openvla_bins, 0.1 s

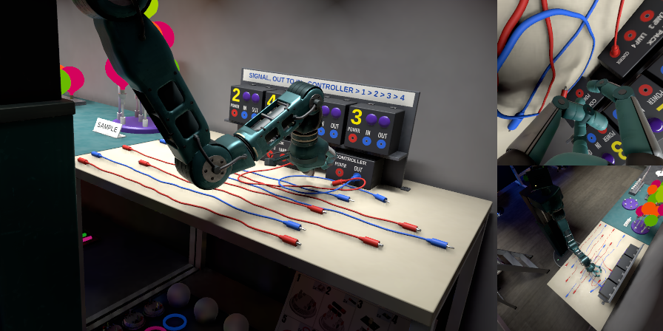R 171 7 1099, 31 37 88, 27 -92 29, 32, tips 0 30 107, 19 11 153, -19 11 152. Base. Camera 367, 8 -95 -29

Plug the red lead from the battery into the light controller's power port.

121 124 129 135 138 128 55 128 128 128 128 128 128 128 128 128 128 128 128
